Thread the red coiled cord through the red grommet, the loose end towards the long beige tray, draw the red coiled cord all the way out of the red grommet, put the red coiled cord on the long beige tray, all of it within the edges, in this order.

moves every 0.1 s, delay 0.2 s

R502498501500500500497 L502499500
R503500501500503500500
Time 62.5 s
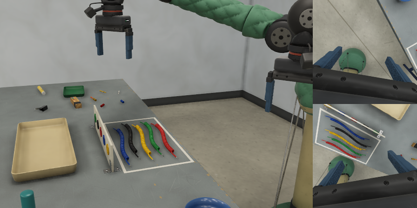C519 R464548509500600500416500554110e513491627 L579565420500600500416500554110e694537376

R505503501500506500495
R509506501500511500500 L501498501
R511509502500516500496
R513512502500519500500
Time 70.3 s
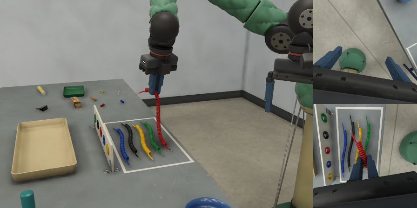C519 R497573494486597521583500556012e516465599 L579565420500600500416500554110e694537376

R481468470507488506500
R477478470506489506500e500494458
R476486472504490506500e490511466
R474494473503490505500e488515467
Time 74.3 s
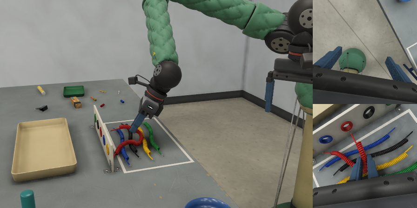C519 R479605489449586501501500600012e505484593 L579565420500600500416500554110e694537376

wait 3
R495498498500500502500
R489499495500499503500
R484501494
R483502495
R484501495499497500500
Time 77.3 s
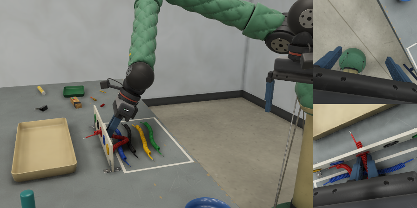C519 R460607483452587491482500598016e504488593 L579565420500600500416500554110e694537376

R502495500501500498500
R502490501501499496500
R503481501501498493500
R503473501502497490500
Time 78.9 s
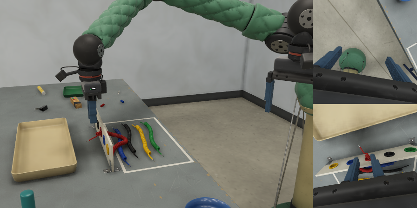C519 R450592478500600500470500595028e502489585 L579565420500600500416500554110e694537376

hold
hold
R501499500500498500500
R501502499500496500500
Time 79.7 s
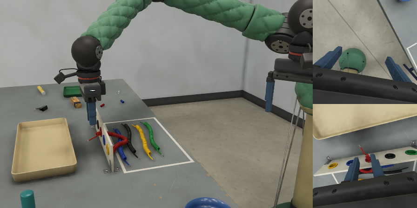C519 R449594477501600500464500593028e502490583 L579565420500600500416500554110e694537376

R501518498500493500500
R501521500500497500500
R502520500
R502518500
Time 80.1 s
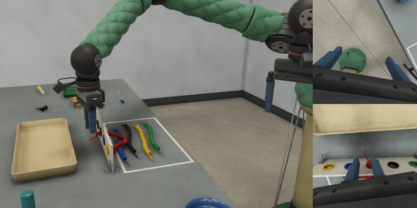C519 R449600475500600500451500587028e501493580 L579565420500600500416500554110e694537376

R502511500
hold
R501498501
R501497501500500500472
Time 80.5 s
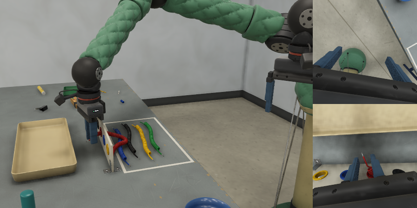C519 R449608475500600501450500587028e500495578 L579565420500600500416500554110e694537376

hold
hold
hold
hold
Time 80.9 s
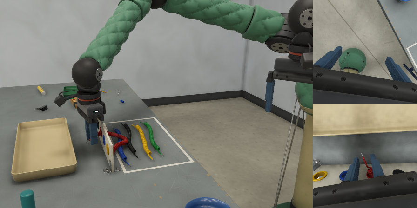C519 R449609475500600501450500587025e500496578 L579565420500600500416500554110e694537376

hold
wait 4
R496491500498500502500
R489484497497501505500
R480483494496504507500
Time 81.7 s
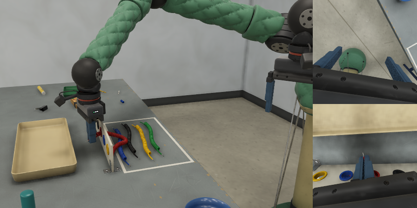C519 R448608475500600500450500587002e500495578 L579565420500600500416500554110e694537376

R474487492496508509500
R469489490495511511500
R465487486494512513500
R464482479494510514500
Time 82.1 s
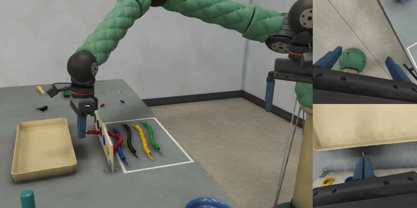C519 R440603472490599495457500590002e500494578 L579565420500600500416500554110e694537376

R465476471495507514500
R468470465496503513500
R470468462496501513500
R472467461496500512500
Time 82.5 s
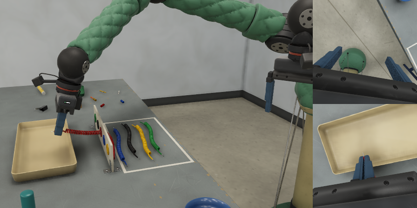C519 R424596463471595490469500595002e501490569 L579565420500600500416500554110e694537376

R472467461496500512500
R472468462496500512500
R473465462496500512500
R481461470496502512500
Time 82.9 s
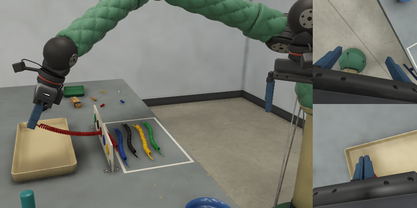C519 R412584447456589486469500595002e503487556 L579565420500600500416500554110e694537376

R491456481496504511500
R505454498497506509500
R516457512498507506500
R522460520499507505500e507478511
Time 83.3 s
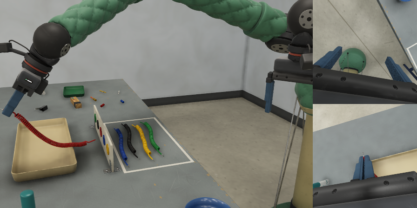C519 R404569436443580484473500596002e506484545 L579566420500600500416500554110e694537376

R523461522500508504500e504485516
R523462521500509504500
R521463520500509504500e503491513
R518461515500509503500e501496509
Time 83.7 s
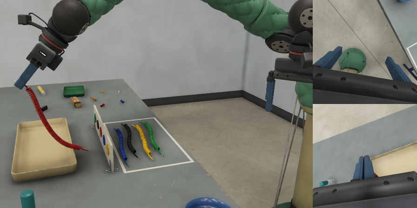C519 R413553443436576488483501599002e510471553 L579565420500600500416500554110e694537376

R513461513500510503500e502497502
R509463509500510503500e506492490
R507465505500509503500e503497487
R505468503500508502500e498505488
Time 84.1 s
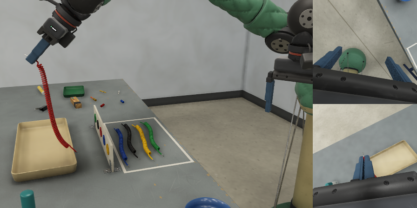C519 R419538449431572497496501600002e513466562 L579565420500600500416500554110e694537376

R502476502500507501500e497508486
R501486502501504501500
hold
hold
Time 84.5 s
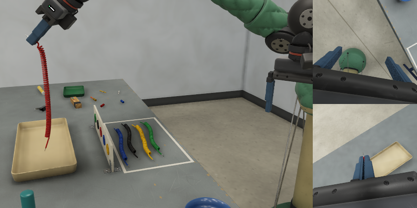C519 R420527450429571504507501600002e514464562 L579565420500600500416500554110e694537376

hold
hold
hold
R502498500
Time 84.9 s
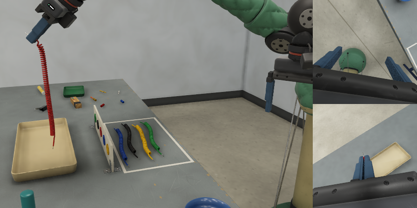C519 R420527450429570505507500600002e514463561 L579565420500600500416500554110e694537376

hold
hold
R502497500
hold
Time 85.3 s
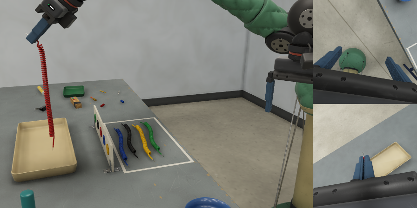C519 R420527450429570505507500600002e514463561 L579565420500600500416500554110e694537376

hold
hold
hold
hold
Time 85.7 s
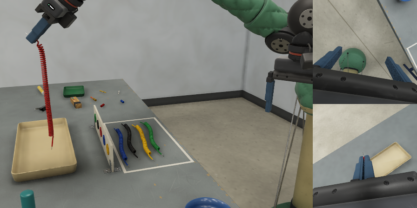C519 R420527450429570505507500600002e514463561 L579565420500600500416500554110e694537376

hold
hold
hold
hold
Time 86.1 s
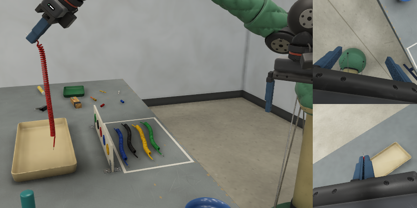C519 R420527450429570505507500600002e514463561 L579565420500600500416500554110e694537376

hold
hold
hold
hold
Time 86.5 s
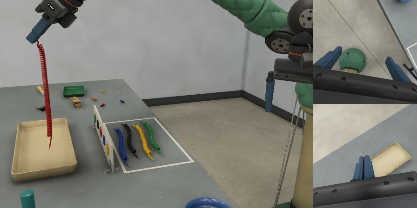C519 R420527450429570505507500600002e514463561 L579565420500600500416500554110e694537376

hold
hold
hold
hold
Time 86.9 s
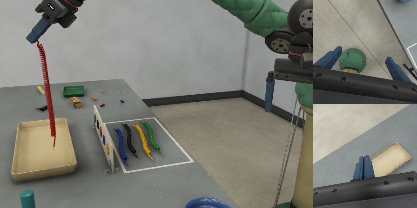C519 R420527450429570505507500600002e514463561 L579565420500600500416500554110e694537376

hold
hold
R500506503499503499500
R498516506499506498500
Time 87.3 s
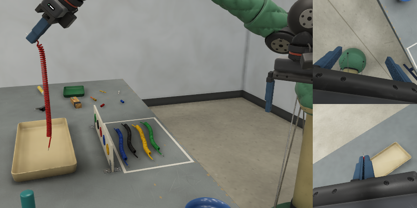C519 R420527450429570505507500600002e514463561 L579565420500600500416500554110e694537376

R496528510500510498500
R495535512500513497500
R494539516499515496500
R493540520499516495500
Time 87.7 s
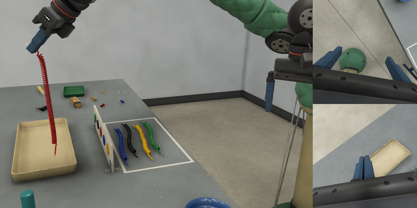C519 R418536453432572512517500598002e513466559 L579565420500600500416500554110e694537376

R492540527498516494500
R491538531497516494500
R490536534497516493500
R490536535497516493500
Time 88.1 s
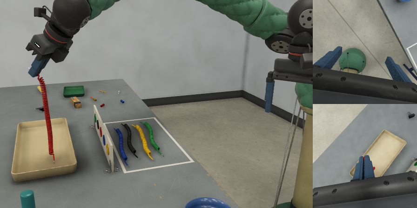C519 R415553462442578524539500592002e510473555 L579565420500600500416500554110e694537376

R490536534496516493500
R490536534495516493500
R490536533495516493500
R491537532494515494500
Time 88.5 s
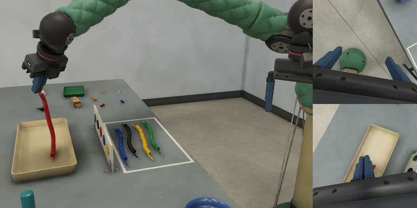C519 R410569475456584532559500581002e505482558 L579565420500600500416500554110e694537376

R492538530493515494500
R493538530493515493500
R494539529492515493500
R494539527491514494500
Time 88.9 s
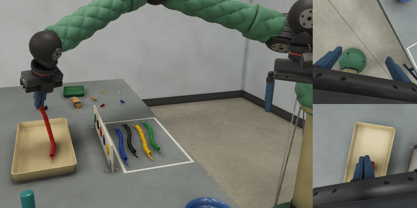C519 R406585488472591532575500566002e501492563 L579565420500600500416500554110e694537376

R494538525491513494500
R495534521492512495500e496523493
R497528517493510496500e496520490
R499521512493507497500e496518491
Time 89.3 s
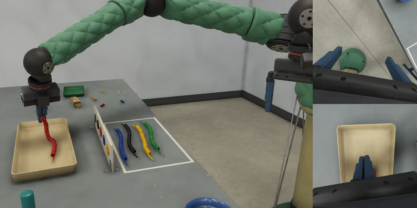C519 R403602498486596525586500550002e498503568 L579565420500600500416500554110e694537376

R499517509494505498500e497517490
R499513506495503498500e498512484
R501507503497502499500
hold
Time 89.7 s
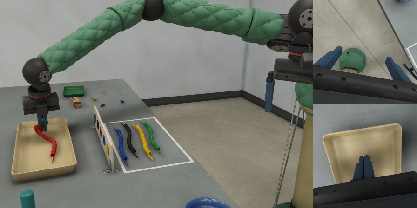C519 R401613503493598516591500541002e497507569 L579565420500600500416500554110e694537376

hold
hold
hold
R501497501
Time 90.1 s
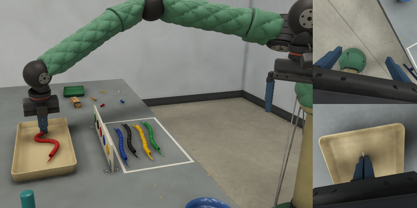C519 R401614503493599515592500540002e497507569 L579565420500600500416500554110e694537376

hold
R502497501500500500526
hold
hold
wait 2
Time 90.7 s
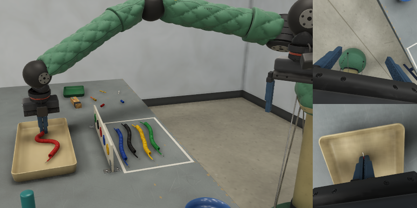C519 R401614503493599515592500540006e497507569 L579565420500600500416500554110e694537376

hold
R501496501
R502489501
R502480501500500500504
R502469501
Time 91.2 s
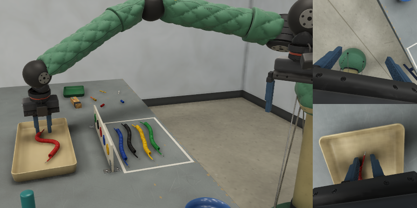C519 R401613504493599515592500540028e497507569 L579565420500600500416500554110e694537376

R502462501501500500515
R502455500
R502452500500500500511
R501455500
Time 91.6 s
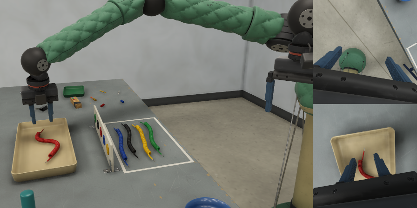C519 R401601504493599516592500540044e498502572 L579565420500600500416500554110e694537376

R501461501500500500505
R501469501
R502478501
R502488501
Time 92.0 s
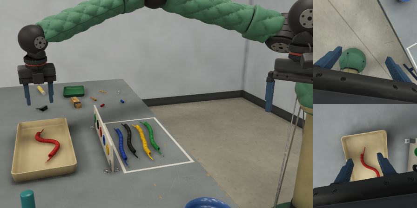C519 R401585503493599515591500540060e499495575 L579565420500600500416500554110e694537376

hold
hold
hold
hold
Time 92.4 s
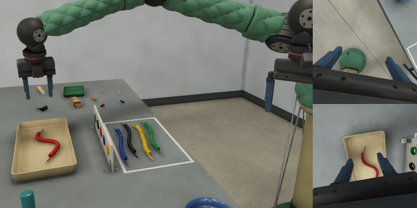C519 R401581503493599515591500540060e500493575 L579565420500600500416500554110e694537376

hold
hold
hold
hold
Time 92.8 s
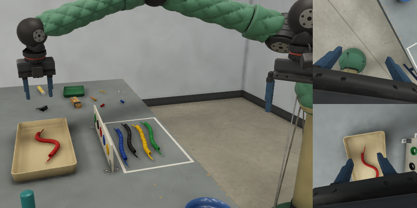C519 R401581503493599515591500540060e500493575 L579565420500600500416500554110e694537376

hold
hold
hold
hold
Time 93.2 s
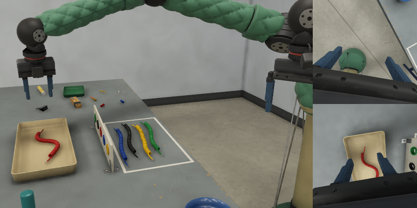C519 R401581503493599515591500540060e500493575 L579565420500600500416500554110e694537376

done
